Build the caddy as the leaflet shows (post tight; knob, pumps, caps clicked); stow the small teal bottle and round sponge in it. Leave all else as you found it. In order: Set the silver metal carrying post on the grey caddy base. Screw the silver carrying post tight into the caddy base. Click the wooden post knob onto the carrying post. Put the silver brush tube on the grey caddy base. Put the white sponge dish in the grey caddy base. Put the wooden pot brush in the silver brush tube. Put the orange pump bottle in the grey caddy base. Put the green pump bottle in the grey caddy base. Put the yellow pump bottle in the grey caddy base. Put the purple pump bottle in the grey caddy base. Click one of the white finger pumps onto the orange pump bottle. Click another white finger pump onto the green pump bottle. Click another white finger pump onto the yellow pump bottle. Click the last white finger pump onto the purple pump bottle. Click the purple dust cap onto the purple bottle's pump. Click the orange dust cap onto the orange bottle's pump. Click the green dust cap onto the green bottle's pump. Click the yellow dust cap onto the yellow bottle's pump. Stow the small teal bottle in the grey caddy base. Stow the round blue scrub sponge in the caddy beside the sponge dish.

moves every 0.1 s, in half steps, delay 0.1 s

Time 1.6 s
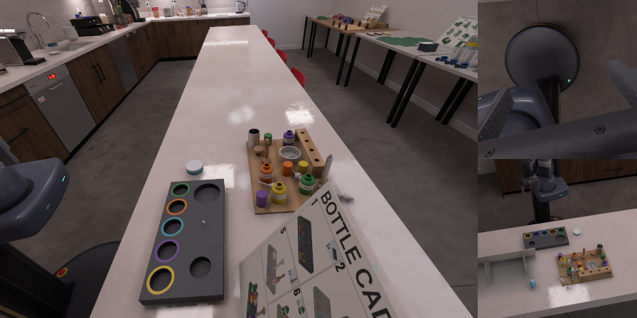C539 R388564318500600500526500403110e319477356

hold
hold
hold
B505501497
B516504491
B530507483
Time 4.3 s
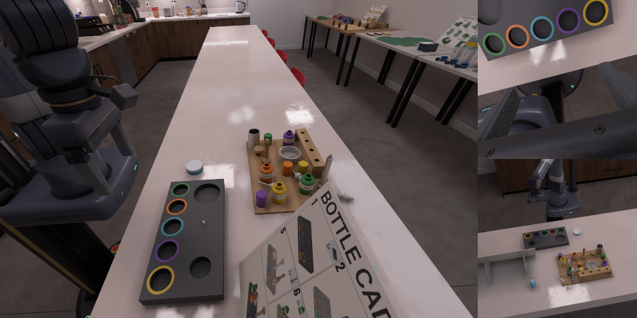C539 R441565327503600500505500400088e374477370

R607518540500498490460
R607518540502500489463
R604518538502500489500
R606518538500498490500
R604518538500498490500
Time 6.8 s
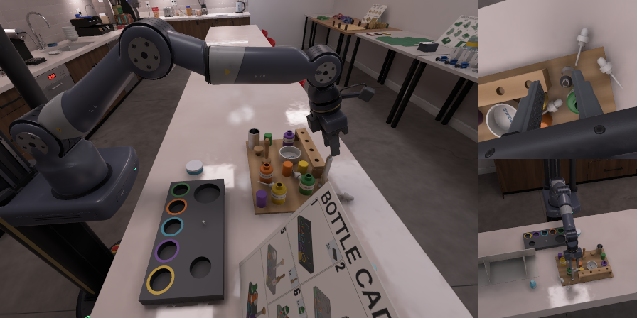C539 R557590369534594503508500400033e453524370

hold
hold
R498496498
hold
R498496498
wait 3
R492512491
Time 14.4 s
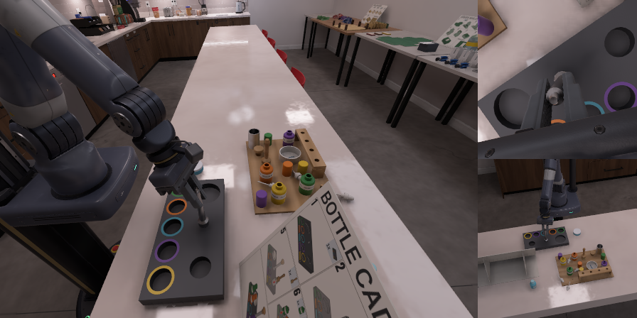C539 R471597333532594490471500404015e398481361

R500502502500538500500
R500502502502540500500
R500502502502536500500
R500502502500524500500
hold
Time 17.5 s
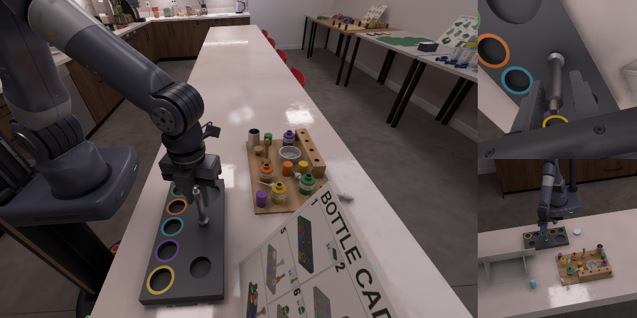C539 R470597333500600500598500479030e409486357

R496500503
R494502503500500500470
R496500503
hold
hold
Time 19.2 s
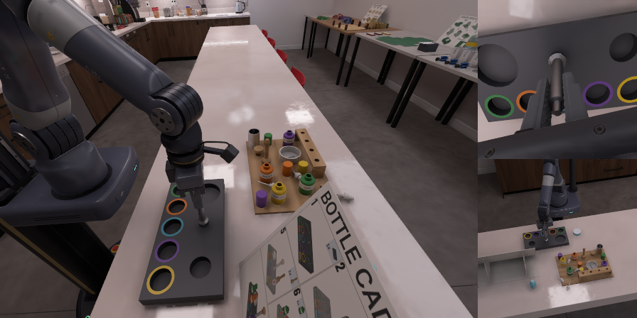C539 R470598334500600500509500400015e409486357

R498502500500604500500
R498502500500606500500
R498502500500604500500
R498502500500604500500
R498502500500604500500
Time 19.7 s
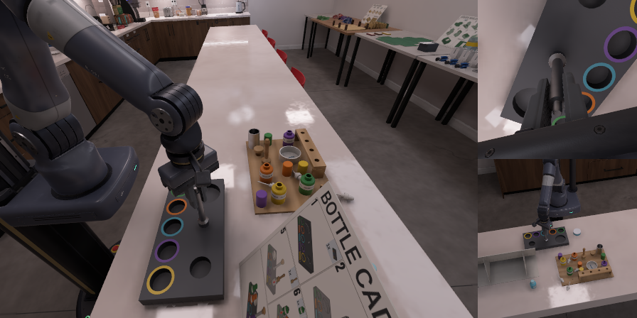C539 R470598334500600500424500435015e409486357

R498502500500604500500
R498502500500604500500
R498502500500604500500
R498502500500604500500
R498502500500604500500
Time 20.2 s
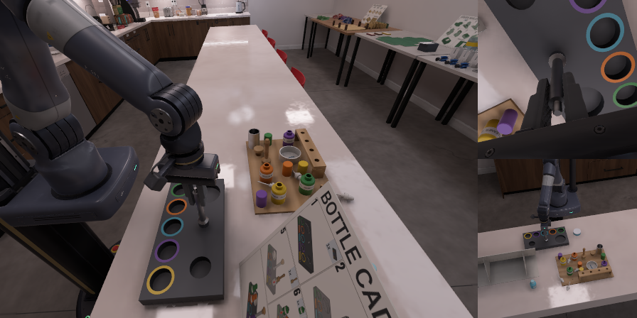C539 R469598334500600500403500525015e409486357

R498502502500604502500
R498502502500604502500
R498502500500604500500
R500502500500602500500
R500502500500596500500
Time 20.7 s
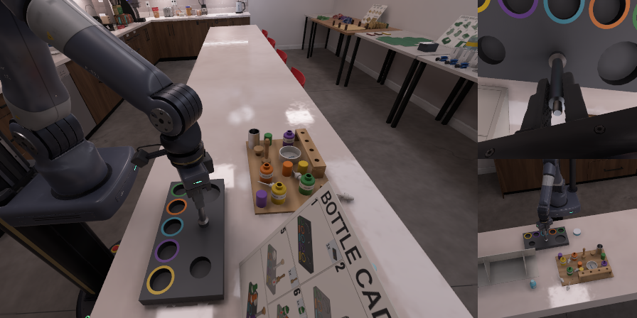C539 R469598334501600500465500594015e409485357

R500502500500562500500
hold
hold
hold
R500502500500500500511
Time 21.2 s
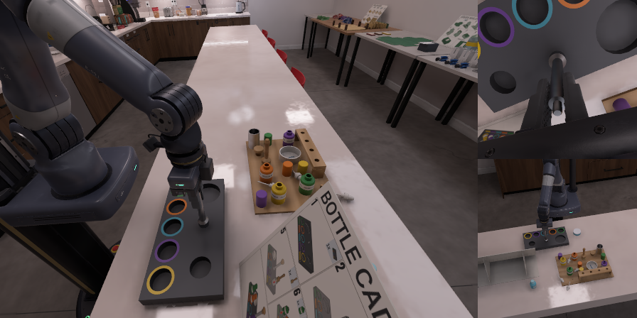C539 R469598334500600500510500599015e409486357

hold
hold
R498500500
R498500500500476500500
R498498500500430500500
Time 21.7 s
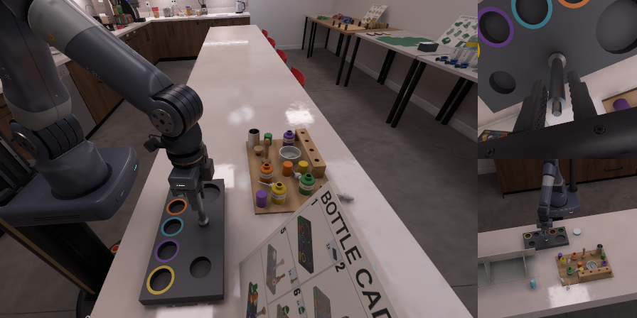C539 R470598334500600500510500599026e409486357

R500498500500398500500
R500500500500390500500
R498500500500390500500
R498500500500390500500
R498498500500388500500
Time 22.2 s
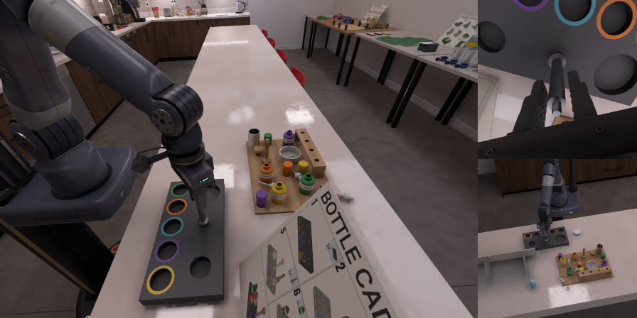C539 R470598334500600500432500573026e409486357

R500498498500388500500
R500500498500388500500
R500500500500388502500
R498500500500390502500
R498500500500388500500
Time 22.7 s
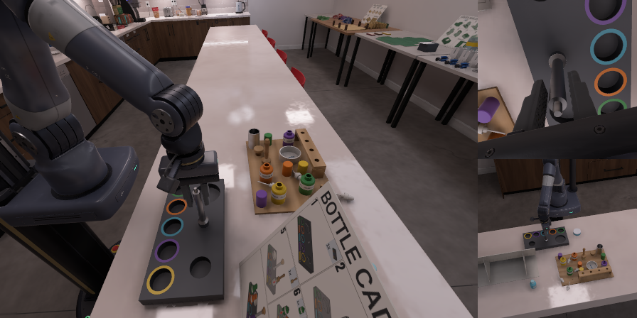C539 R470598334500600500402500478026e410486357

R498500500502388500500
R498498500500390500500
R500498498500388500500
R500498500500388500500
R500500500500388500500
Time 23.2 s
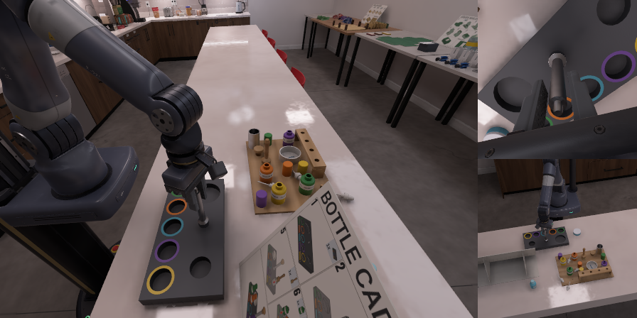C539 R469598334500600500470500405026e409486357

R498500500500388500500
R498500500500390500500
R498500500500388500500
R498498500500390500500
R500498498500388500500
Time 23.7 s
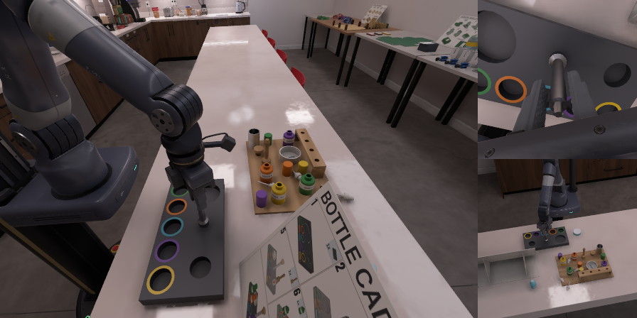C539 R469598334500600500567500426026e409486357

R500500498500414500500
R498500500500458500500
hold
hold
R500500500500502500474
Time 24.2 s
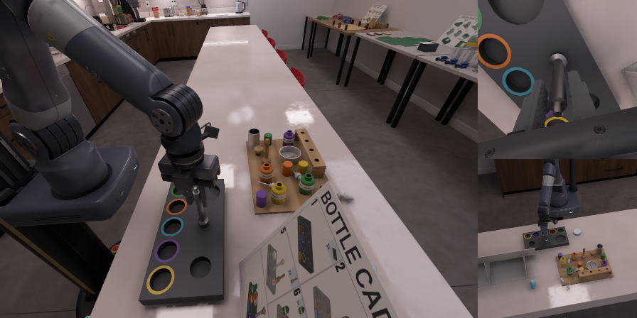C539 R469598334500600500598500478026e409486357

hold
hold
hold
hold
hold
R498498498500524500500
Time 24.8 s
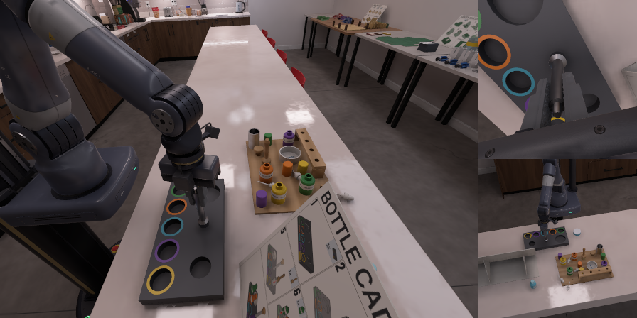C539 R470598334500600500597500478015e409486357

R498498498500568500500
R498498500500600500500
R498498500500610500500
R498498500500614500500
R498498500500612500500
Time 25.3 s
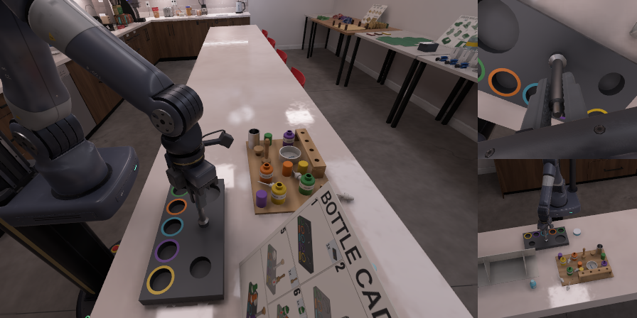C539 R470598334500600500564500423015e409486357

R498498500500612500500
R498498500500610500500
R498498500500612500500
R498498500500610500500
R498498500500610500500
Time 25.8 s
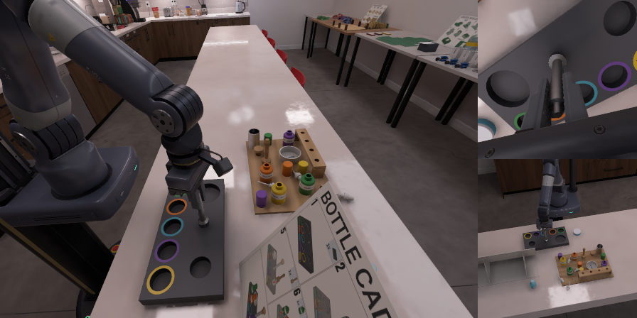C539 R470598334500600500466500406015e410486357

R498498500500610500500
R498498502500612500500
R498498502500612500500
R498498502500610500500
R498498502500612500500
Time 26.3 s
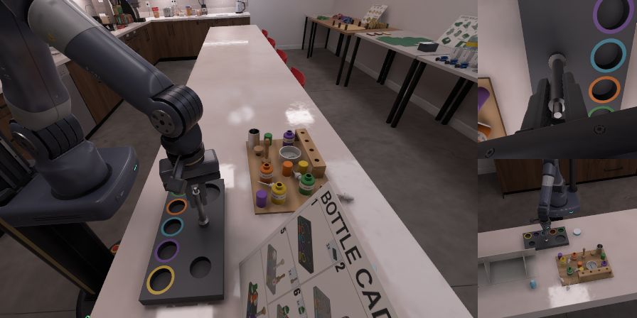C539 R470598333500600500402500482015e410486357

R498498502500612500500
R498498502500612500500
R500498502500610500500
R500498502500610500500
R500498502500610500500
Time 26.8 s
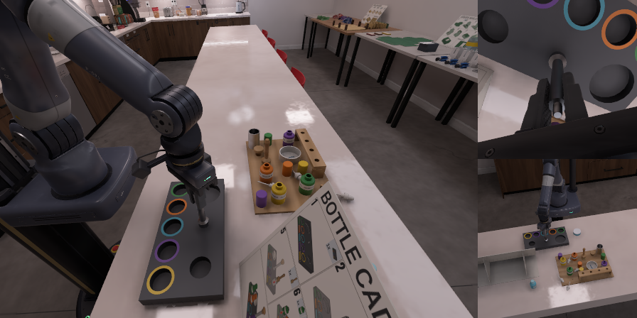C539 R469598333500600500435500576015e409486357

R500498502500610500500
R500498502500588500500
R500498500500542500500
R500498500500510500500
hold
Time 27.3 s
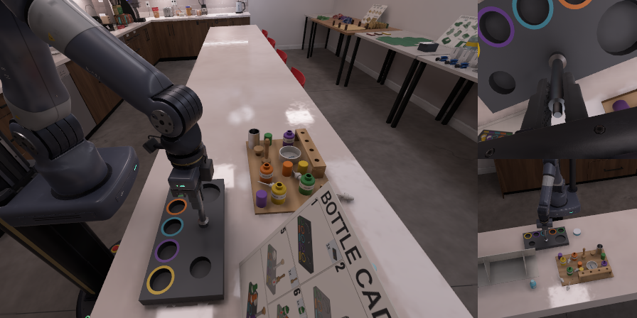C539 R469599334500600500510500600015e409486357

hold
R500498500500500500511
hold
hold
hold
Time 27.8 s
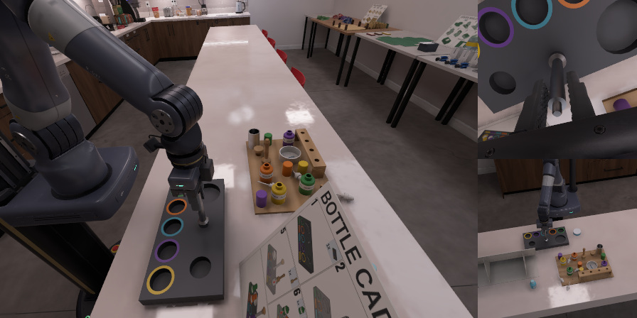C539 R470598334500600500510500599026e409486357

R498500500500474500500
R498500500500430500500
R498500500500400500500
R500500500500390500500
R500498500500388500500
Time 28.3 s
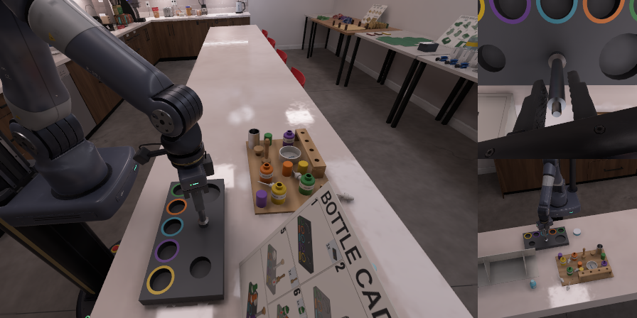C539 R469598334500600500458500591026e409486357

R500498500500388500500
R498500500500390500500
R498500500500390502500
R498500500500390502500
R500498498500388500500
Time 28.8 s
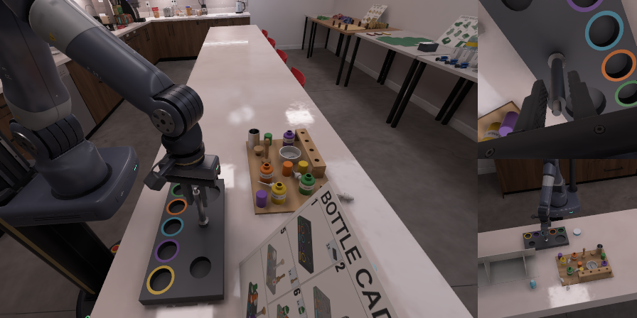C539 R470598334500600500400500509026e410486357

R498500498502386500500
R498500500502390500500
R500500500500390500500
R500498500500390500500
R498498500500390500500
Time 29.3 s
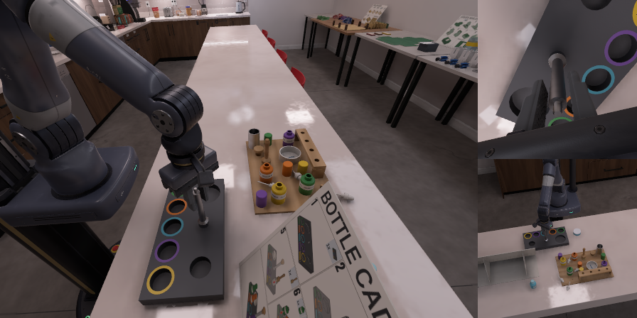C539 R470598334500600500442500418026e410486357

R498500500500388500500
R498500500500388500500
R500498500500390500500
R500498498500388500500
R500500498500390500500
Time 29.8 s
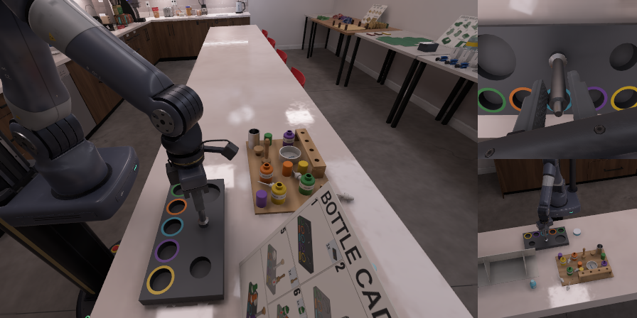C539 R470598334500600500542500409026e410486357

R498500500500390500500
R498500500500390500500
R498498500500414500500
R500498500500456500500
hold
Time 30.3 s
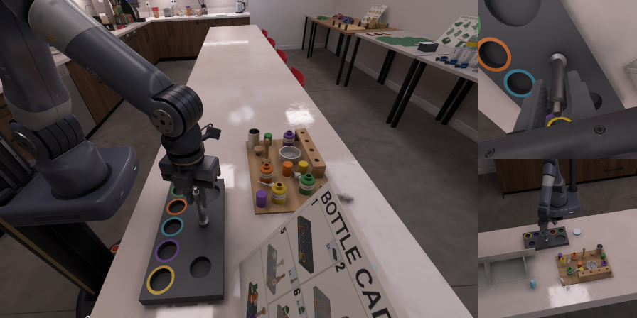C539 R469598334500600500597500477026e410486357

R498500500
R498500500500500500474
hold
hold
hold
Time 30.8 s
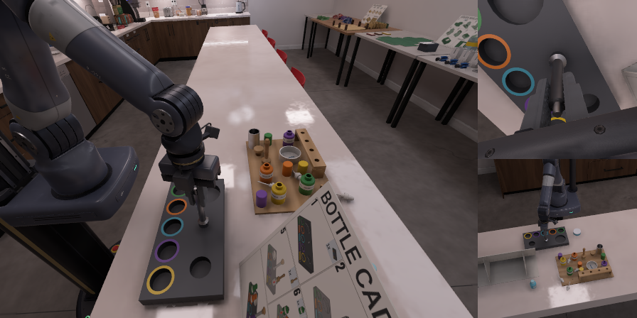C539 R470598334500600500598500478015e410486357

hold
hold
R498500498500526500500
R498500498500570500500
R498500500500600500500
R498500500500610500500
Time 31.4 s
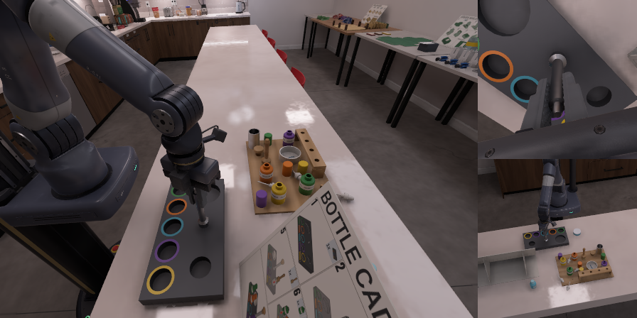C539 R470598334500600500584500446015e410486357

R498500500500610500500
R498500500500610500500
R498500500500610500500
R498500500500610500500
R498500500500612500500
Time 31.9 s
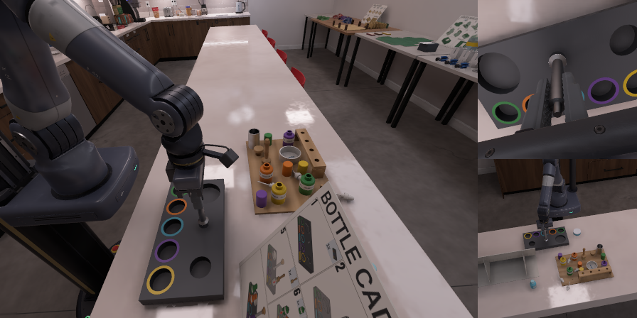C539 R470598334500600500497500400015e410486357

R498500500500614500500
R498500500500610500500
R498500500500610500500
R498500502500612500500
R498500502500612500500
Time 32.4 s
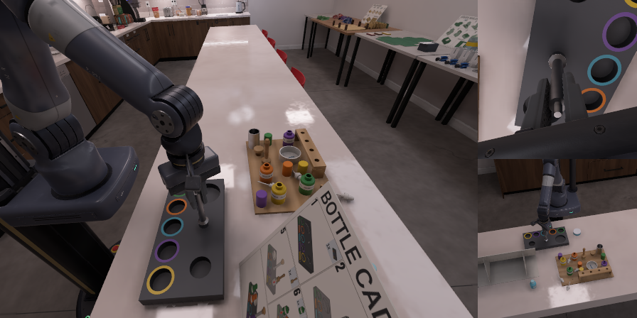C539 R470599333500600500412500453015e410486357

R498500502500610500500
R498500502500612500500
R498500502500612500500
R498500502500610500500
R500500502500610500500
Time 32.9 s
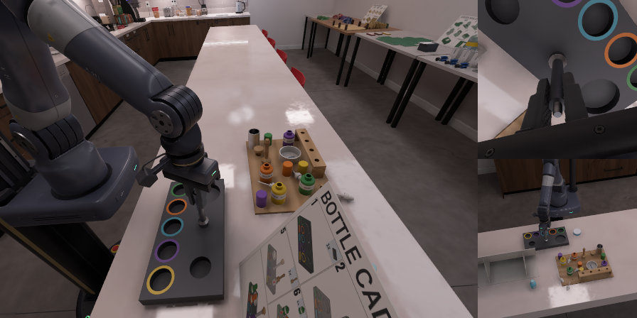C539 R469599333500600500415500552015e409486357

R500500502500612500500
R500500502500612500500
R500500502500610500500
R500500502500586500500
R500500500500542500500
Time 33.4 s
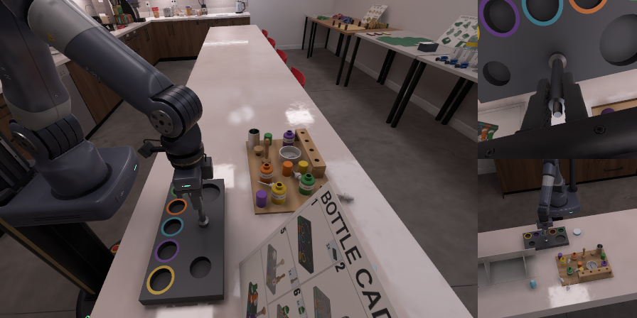C539 R469599334500600500500500600015e409486357

hold
R500500500500502500500
hold
hold
R500500500500498500511
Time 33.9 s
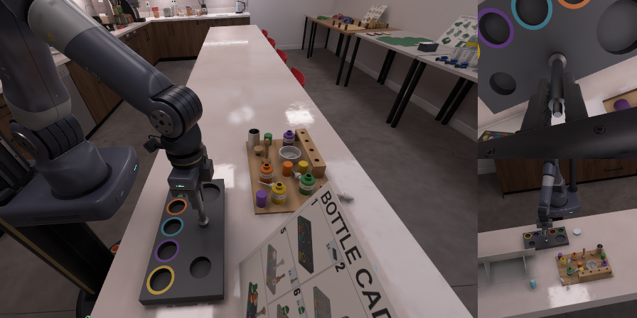C539 R469599334500600500511500599015e409486357

hold
hold
hold
R498498500500476500500
R500498500500432500500
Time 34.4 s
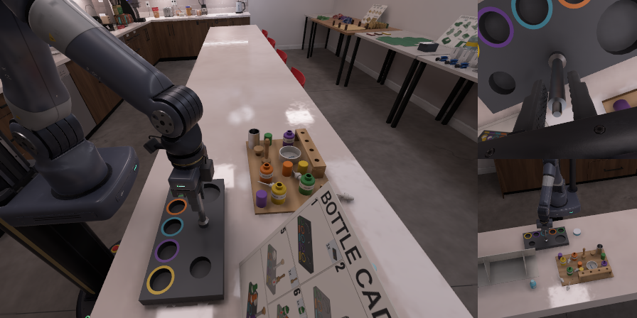C539 R469599334500600500508500600026e410486357

R500500500500400500500
R498500500500390500500
R498500500500390500500
R498498500500388500500
R500498500500388502500
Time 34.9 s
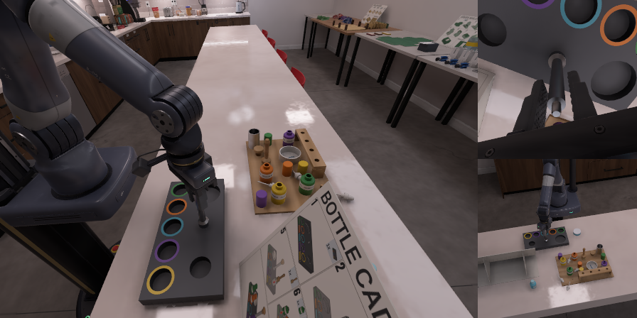C539 R469599334500600500424500566026e410486357

R500500500500388502500
R500500500500390500500
R498500498502388500500
R498498498502390500500
R498500500500390500500
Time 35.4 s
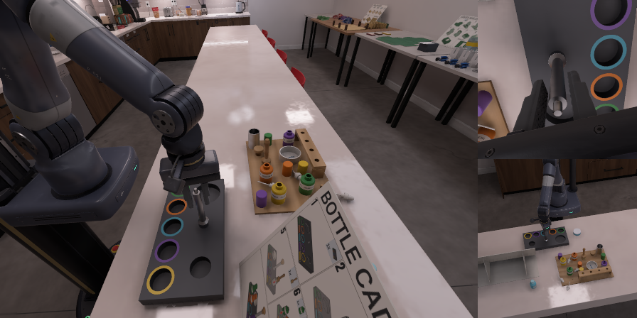C539 R469599334500600500406500467026e410486357

R498500500500390500500
R500498500500390500500
R500498500500388500500
R498500500500390500500
R498500500500390500500
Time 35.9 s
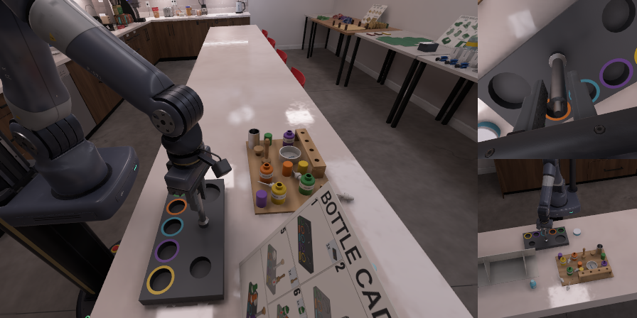C539 R470599334500600500480500402026e410486357

R500500498500388500500
R500498500500388500500
R498498500500388500500
R498500500500388500500
R498500498500390500500
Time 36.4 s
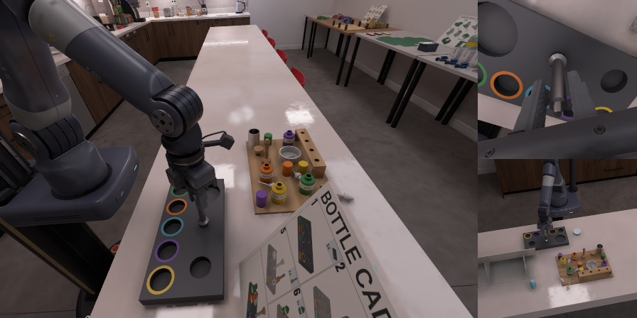C539 R469599334500600500575500434026e410486357

R500500500500414500500
R500498500500458500500
hold
hold
R498500500500500500474
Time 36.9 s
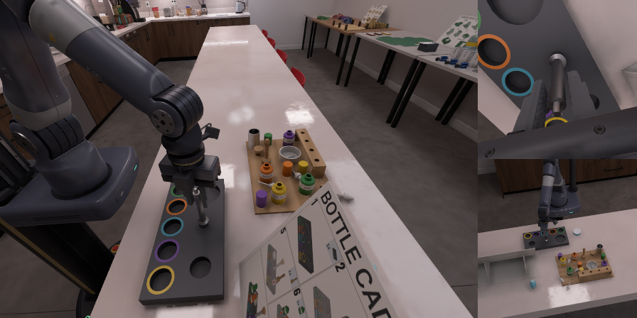C539 R470599334500600500598500478026e410486357

hold
hold
hold
hold
hold
R498500500500526500500
